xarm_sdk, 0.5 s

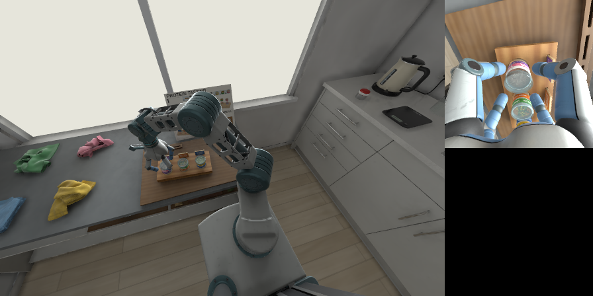R 495 297 112, 0 0 -100, 53 -85 0, 69, tips 0 -44 158, 44 0 157, 0 44 158, -44 0 158. Base. Camera 11 139 764, 58 -20 -79, -32 -95 0
arm.set_servo_cartesian([494.9, 297.1, 112.5, -179.9, 0.1, 31.7])
arm.set_gripper_position(368)
arm.move_thumb(0.0, -44.3, 157.7)
arm.move_index(44.3, 0.0, 157.3)
arm.move_middle(0.0, 44.2, 157.7)
arm.move_ring(-44.3, 0.0, 157.6)
base.move(0.0, 0.0, 0.0)

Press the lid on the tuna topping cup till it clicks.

arm.set_servo_cartesian([495.8, 297.1, 99.0, -179.9, 0.1, 31.7])
arm.move_thumb(0.0, -43.8, 157.8)
arm.move_index(43.9, 0.0, 157.4)
arm.move_middle(0.0, 44.3, 157.6)
arm.move_ring(-44.6, 0.0, 158.1)
base.move(0.1, 0.0, 0.0)
